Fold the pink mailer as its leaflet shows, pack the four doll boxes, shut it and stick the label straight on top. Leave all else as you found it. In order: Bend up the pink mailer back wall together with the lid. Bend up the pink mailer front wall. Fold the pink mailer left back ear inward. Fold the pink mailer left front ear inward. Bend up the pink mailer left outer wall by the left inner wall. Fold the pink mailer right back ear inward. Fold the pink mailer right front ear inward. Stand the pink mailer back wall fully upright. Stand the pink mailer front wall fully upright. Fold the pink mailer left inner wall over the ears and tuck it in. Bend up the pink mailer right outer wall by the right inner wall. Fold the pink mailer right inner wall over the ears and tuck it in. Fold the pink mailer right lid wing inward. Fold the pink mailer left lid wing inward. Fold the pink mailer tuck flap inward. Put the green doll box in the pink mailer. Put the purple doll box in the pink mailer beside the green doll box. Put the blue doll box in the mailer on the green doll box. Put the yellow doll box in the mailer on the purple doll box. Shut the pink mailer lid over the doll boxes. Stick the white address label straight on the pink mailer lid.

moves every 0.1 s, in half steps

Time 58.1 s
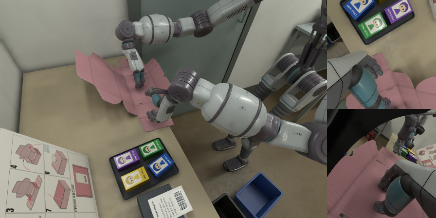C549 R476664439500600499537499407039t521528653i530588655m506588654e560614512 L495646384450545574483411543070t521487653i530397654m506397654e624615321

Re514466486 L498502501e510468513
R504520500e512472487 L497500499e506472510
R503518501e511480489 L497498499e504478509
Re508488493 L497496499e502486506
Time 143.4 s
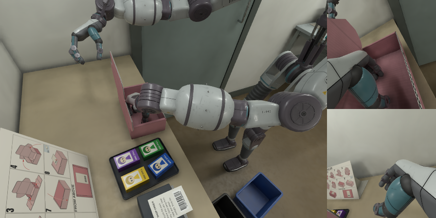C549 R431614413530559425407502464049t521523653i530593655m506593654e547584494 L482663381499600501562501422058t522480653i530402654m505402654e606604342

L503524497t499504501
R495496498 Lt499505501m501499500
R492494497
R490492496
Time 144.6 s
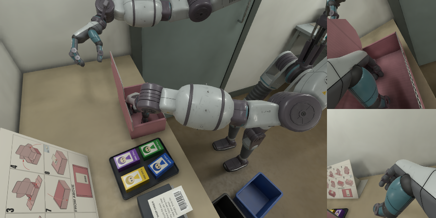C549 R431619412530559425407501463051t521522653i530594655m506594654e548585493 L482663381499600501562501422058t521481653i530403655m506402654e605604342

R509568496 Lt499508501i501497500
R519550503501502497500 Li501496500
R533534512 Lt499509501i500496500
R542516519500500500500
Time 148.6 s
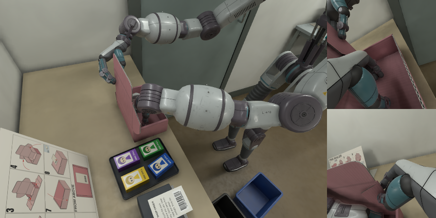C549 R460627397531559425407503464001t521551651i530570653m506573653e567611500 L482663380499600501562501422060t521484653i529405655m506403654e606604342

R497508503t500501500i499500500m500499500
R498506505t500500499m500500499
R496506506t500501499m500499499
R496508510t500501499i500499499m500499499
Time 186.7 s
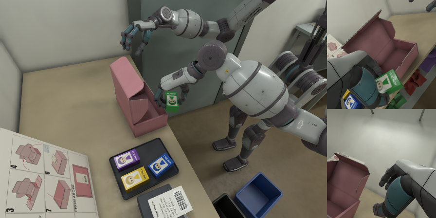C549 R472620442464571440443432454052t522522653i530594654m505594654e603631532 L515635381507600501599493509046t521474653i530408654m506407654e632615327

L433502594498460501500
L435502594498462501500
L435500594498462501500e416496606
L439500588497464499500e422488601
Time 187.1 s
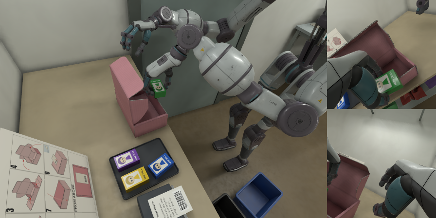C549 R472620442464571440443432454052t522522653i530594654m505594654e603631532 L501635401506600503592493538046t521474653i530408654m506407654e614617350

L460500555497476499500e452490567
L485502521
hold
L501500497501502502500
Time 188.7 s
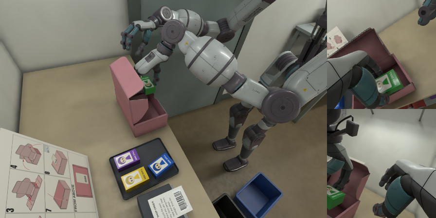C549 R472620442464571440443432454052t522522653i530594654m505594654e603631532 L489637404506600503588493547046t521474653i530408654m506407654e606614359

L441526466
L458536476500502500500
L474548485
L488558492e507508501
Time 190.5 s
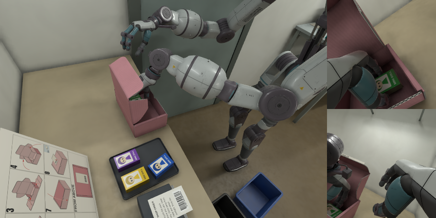C549 R472620442464571440443432454052t522522653i530594654m505594654e604631532 L480661399506600503588493547050t521476653i530406654m506406654e606615362

Lt500502500m500497500
Lm500497500
Li500501500
hold
Lm500501500
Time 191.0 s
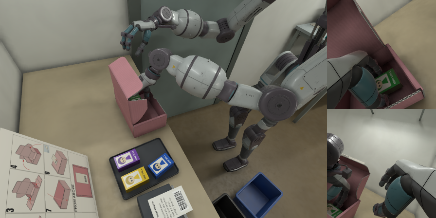C549 R472620442464571440443432454052t522522653i530594654m505594654e603631532 L480661399506600503588493547054t521478653i530405654m506402654e606615362

hold
Lm500502500
L500494500t500501500i500499500
L501462502t500502500
L503426501
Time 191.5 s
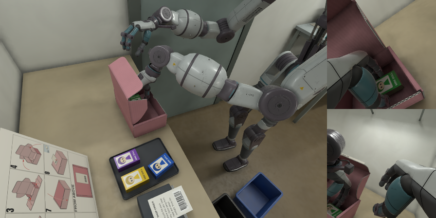C549 R472620442464571440443432454052t522522653i530594654m505594654e604631532 L480655399506600503588493547055t521479653i530405654m506404654e605614362

L505410502
L514416507t500501500i500499500m500499500e486482486
L537436522
L562452531t500501500i500498500
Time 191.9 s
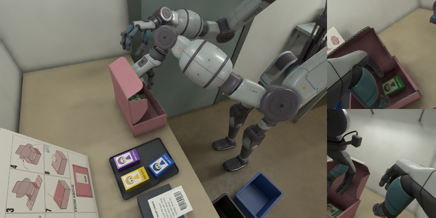C549 R472620442464571440443432454052t522522653i530594654m505594654e604631532 L486639402506600503588493547056t521480653i530404654m506403654e604612359

L580468526499502498500
L584474509497508499500
L578486468492524497500e548508433
L570498428485538495500e556494399
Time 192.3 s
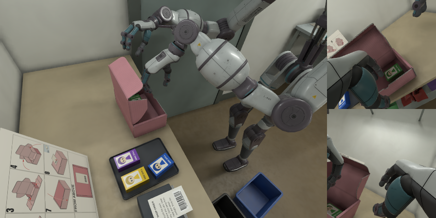C549 R472620443464571440443432454052t522522653i530594654m505594654e603631532 L503634400506600497593495536058t521481653i530403654m506403654e613617351

L565502404485542495500e564484387
L567504399484544493500
L566500397484544493500
L562500399485544495500
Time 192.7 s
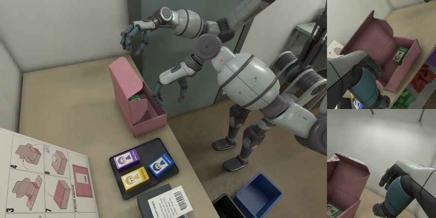C549 R472620442464571440443432454052t522522653i530594654m505594654e603631532 L517634378505598483600495505058t521481653i530403654m506403654e628612327

L542500401486546497500
R500500500 L516498403488548496500
L480494409491550495500
L447490413496554495500
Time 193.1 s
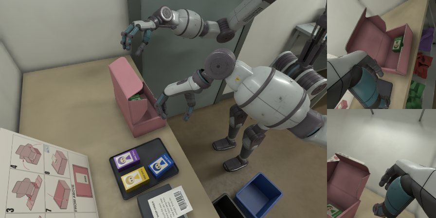C549 R472619442463571440443432454052t522522653i530594654m505594654e604631533 L518633358499596473595492469058t521481653i530403654m506403654e639602309

L425488416498556494500
L412486417498556496500
L408484419498556496500
L408484419498556496500
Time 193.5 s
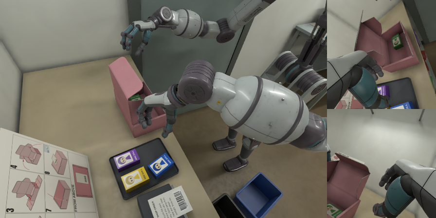C549 R472620442464571440443432454052t522522653i530594654m505594654e604631533 L499630340492596474573488432058t521481653i530403654m506403654e629590306

L411484420498554496500
L417486428499552498500
L447490455497534499500
L481496484498512501500
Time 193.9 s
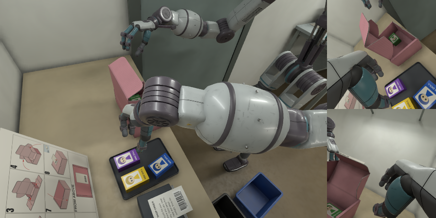C549 R472620442464571440443432454052t522522653i530594654m505594654e604631532 L484628328486596477548487413058t521481653i530403654m506403654e612580312

hold
hold
hold
hold
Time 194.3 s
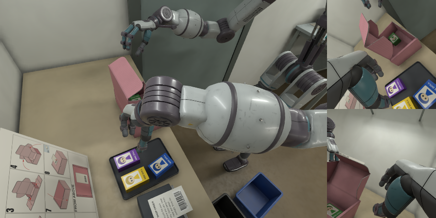C549 R472619442464571440443432454052t522522653i530594654m505594654e604631533 L485627328485596477549487414058t521481653i530403654m506403654e612580312

L497504499
hold
L500502500
hold
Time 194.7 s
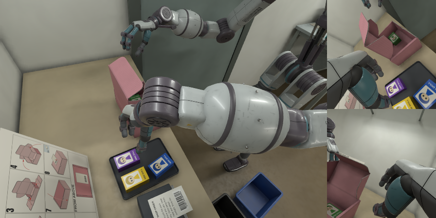C549 R472620442464571440443432454052t522522653i530594654m505594654e603631533 L484628328485596477549487414058t521481653i530403654m506403654e612580312

hold
hold
L487534501
L474568504
L469586508499502498500
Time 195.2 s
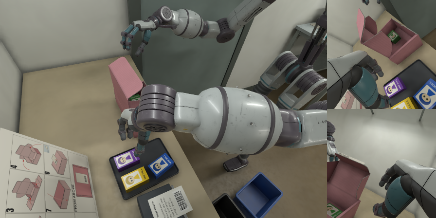C549 R472620442464571440443432454052t522522653i530594654m505594654e604631533 L482635328485596477549487414058t521481653i530403654m506403654e610582315

L468578507
L476570505
L486564503
L494554500
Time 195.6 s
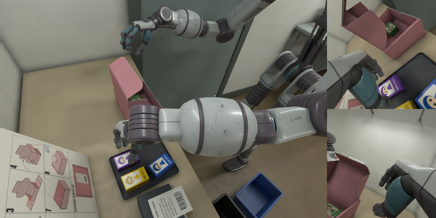C549 R472620442464571440443432454052t522522653i530594654m505594654e603631533 L476651329486596477548487413058t521481653i530403654m506403654e604585324

L498546501
L500544500
L500540500
L500524500
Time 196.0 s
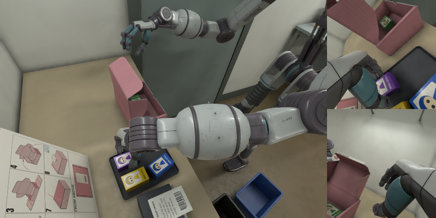C549 R472620442464571440443432454052t522522653i530594654m505594654e604631533 L476660329485596477548487413057t521481653i530405654m506403654e602588328

Li500498501
hold
Lt500498500i500499501m500502500
Lt500497500i501500500m500501500
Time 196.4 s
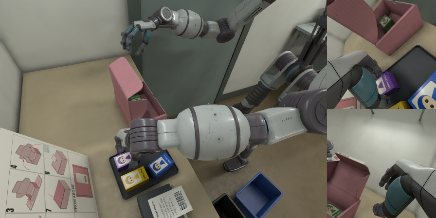C549 R472620442464571440443432454052t522522653i530594654m505594654e604631532 L476661329485596477548487413055t521481653i529407654m506403654e602588328

Lt501493500i500502500m500502500
Lt501490499i500503499m500503499
Li500504500
Lt500492499i500505500m500503500
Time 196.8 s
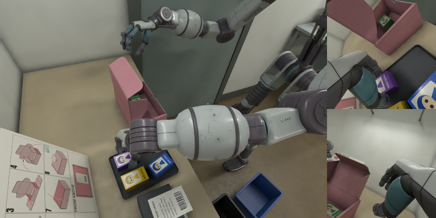C549 R472620442464571440443432454052t522522653i530594654m505594654e604631533 L476661329485596477548487413048t522476653i530408654m506406654e602588328

hold
Lt500492499i500506499m500503500
Li500507499
Lt501491499
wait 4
L500500500
hold
hold
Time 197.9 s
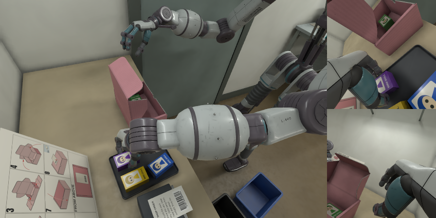C549 R472620442464571440443432454052t522522653i530594654m505594654e604631533 L476661329485596477548487413046t521475653i530409654m506408654e602588328

L500464500e505486481
L502428499
L504406490
L515414483500498500500
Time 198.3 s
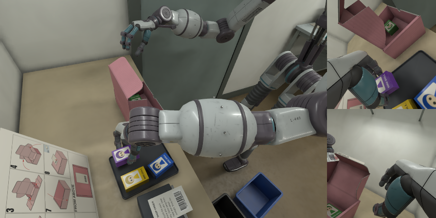C549 R472619442463571440443432454052t522522653i530594654m505594654e603631533 L476648329485596476548486413046t521475653i530409654m506408654e604585322

L533430495500488500500
L552448517503474501500
L572472544503462503500
L585486565503456503500
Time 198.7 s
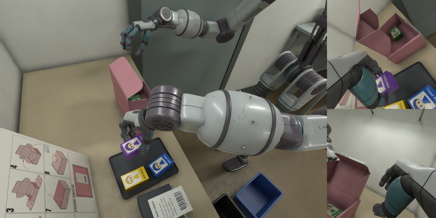C549 R472620442464571440443432454052t522522653i530594654m505594654e604631533 L487637332488596475563487423046t521475653i530409654m506408654e618587311

L592492577503454503500
L593494581503450503500
L592496581503450503500
L590496582503450503500
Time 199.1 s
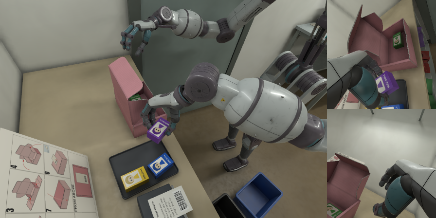C549 R472620442464571440443432454052t522522653i530594654m505594654e603631533 L508635349495596473587490451046t521475653i530409654m506408654e635595306

L577496579505448502500
L560498577505448502500e509540529
L525498578503446501500
L492500581499442498500
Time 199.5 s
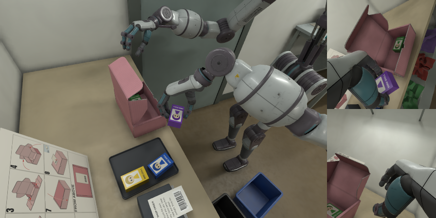C549 R472619442464571440443432454052t522522653i530594654m505594654e603631533 L521634365503597476599494488046t521475653i530409654m506408654e638605312

L462502587498440496500
L439500588498440496500
L429500585499442498500
L432500582499444498500e395500625
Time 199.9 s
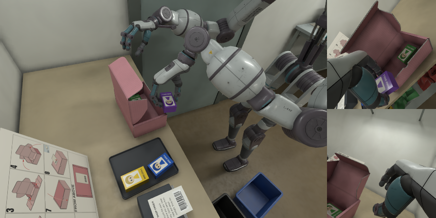C549 R472620442464571440443432454052t522522653i530594654m505594654e603631533 L511635383515597480594492532046t521475653i530409654m506408654e617612337

L454500558499462498500e430492587
L480498525497484499500
hold
hold
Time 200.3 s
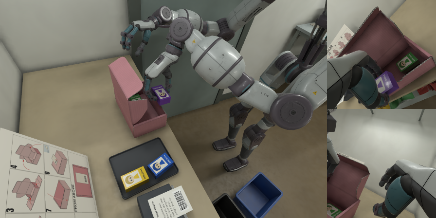C549 R472620442464571440443432454052t522522653i530594654m505594654e604631533 L505634390519597483587492549046t521475653i530409654m506408654e608611348

L472510483
L445520471
L434526466
L441528466
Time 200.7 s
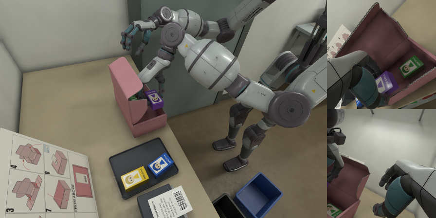C549 R472620442464571440443432454052t522522653i530594654m505594654e604631533 L496638385519597482587491549046t521475653i530409654m506408654e605608350

L457536474
L474550485
L486560493e506510504
L492562497e508512503
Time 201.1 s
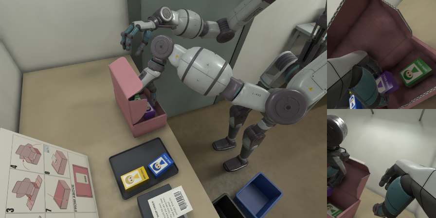C549 R472620442464571440443432454052t522522653i530594654m505594654e604631532 L489648381519597483587491549046t521475653i530409654m506408654e604608351

L497560497e510514504
L499552498
L499538498
L500528500
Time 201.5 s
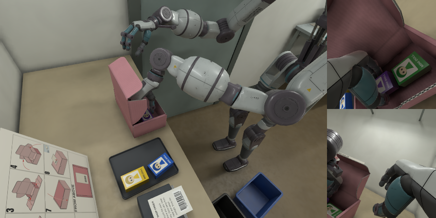C549 R472620442464571440443432454052t522522653i530594654m505594654e603631533 L488659381519597483587492549046t521475653i530409654m506408654e605611353

L501516502
Lt501494499i500505499
Lt500498500i500502500m500501500
Lt500501500i500499500m500499500
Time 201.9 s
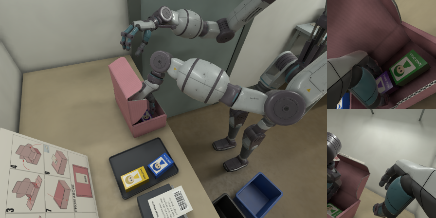C549 R472620442464571440443432454052t522522653i530594654m505594654e603631533 L488661381519597483587492549047t521476653i530409655m506408654e606611353

hold
Lt500501500i500499500m500499500
Li500499500m500499500
Lt500501500i500499500m500498500
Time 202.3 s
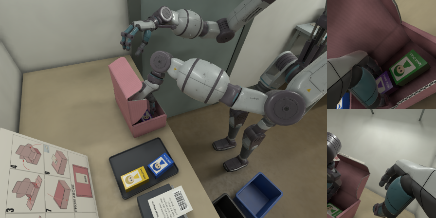C549 R472620442464571440443432454052t522522653i530594654m505594654e603631533 L488661381519597483587492549050t521477653i530407655m506406654e606611353

Lt500502500i500497500m500497500
Li500498500
Lm500498500
hold
Lm500499500
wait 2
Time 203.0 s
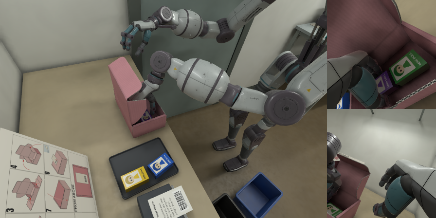C549 R472620442464571440443432454052t522522653i530594654m505594654e603631533 L488661381519597483587492549055t521479653i530405655m506403654e606611353

L500462500
L503424501
L503406503t500501500i500499500m500501500e485474485
L512416508t500502500m500501500e487478484
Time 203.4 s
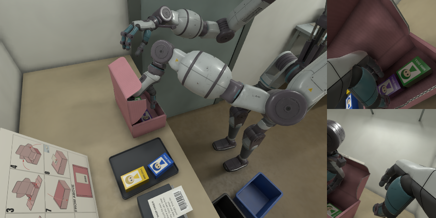C549 R472619442464571440443432454052t522522653i530594654m505594654e603631533 L489648381518597483587492549055t521479653i530405655m506403654e604608351

L536432520i500499500e501494487
L563454533i500499500m500499500e521512487
L579466528502504499500i500499500e534522477
L584472511504510500500e549522461
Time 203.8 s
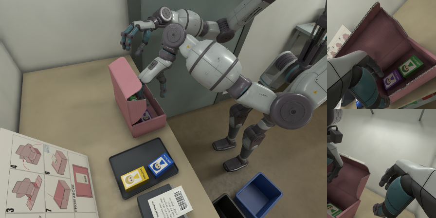C549 R472620442464571440443432454052t522522653i530594654m505594654e603631532 L501636387517597483588493547057t521481653i530404655m506403654e608610347

L580488469513528501500
L573494429520548502500
L568500403525558503500
L559498396526558505500
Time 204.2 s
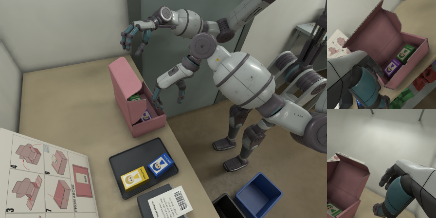C549 R472620442464571440443432454052t522522653i530594654m505594654e604631533 L517635375511599490598491517057t521481653i530403655m506403654e630612326

L539492394520558502500
L517488394514558498500
L490484392509558496500
L470482389502558495500
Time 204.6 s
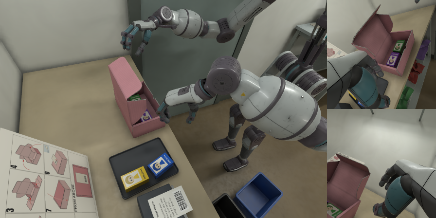C549 R472619442463571440443432454052t522522653i530594654m505594654e604631533 L521632353508600496596491473058t521481653i530403655m506403654e644602307

L458480387500558494500
L456478386500558494500
L457478388498558496500
L460480397498554496500
